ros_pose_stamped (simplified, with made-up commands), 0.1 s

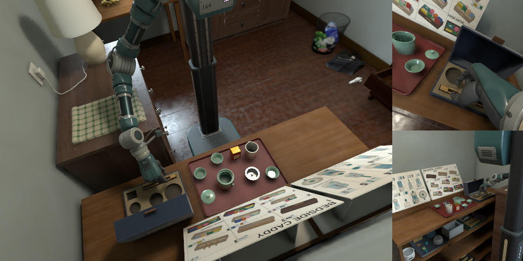R 462 -384 62, 5 26 -96, 100 -2 5, 11, tips 15 28 125, 15 64 126, 7 44 66, -10 42 59, -22 41 53. Base. Camera 884 -289 902, -58 10 -81, 33 94 -11
pose: {position: {x: 0.4622, y: -0.3841, z: 0.0616}, orientation: {x: -0.705, y: -0.696, z: -0.110, w: 0.077}}
gripper: {position: 0.0109}
thumb: {thumb_x: 0.0155, thumb_y: 0.0279, thumb_z: 0.1246}
index: {index_x: 0.0152, index_y: 0.0635, index_z: 0.1258}
middle: {middle_x: 0.0069, middle_y: 0.0441, middle_z: 0.0661}
ring: {ring_x: -0.0101, ring_y: 0.0422, ring_z: 0.0592}
little: {little_x: -0.0217, little_y: 0.0410, little_z: 0.0535}
base: {forward: 0.0000, left: 0.0000, turn_left: 0.000}

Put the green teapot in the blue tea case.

pose: {position: {x: 0.4679, y: -0.3691, z: 0.0733}, orientation: {x: -0.714, y: -0.683, z: -0.129, w: 0.088}}
gripper: {position: 0.0088}
thumb: {thumb_x: 0.0154, thumb_y: 0.0293, thumb_z: 0.1246}
index: {index_x: 0.0147, index_y: 0.0647, index_z: 0.1258}
middle: {middle_x: 0.0069, middle_y: 0.0412, middle_z: 0.0706}
ring: {ring_x: -0.0101, ring_y: 0.0407, ring_z: 0.0631}
little: {little_x: -0.0215, little_y: 0.0401, little_z: 0.0558}
base: {forward: -0.0001, left: 0.0001, turn_left: 0.000}
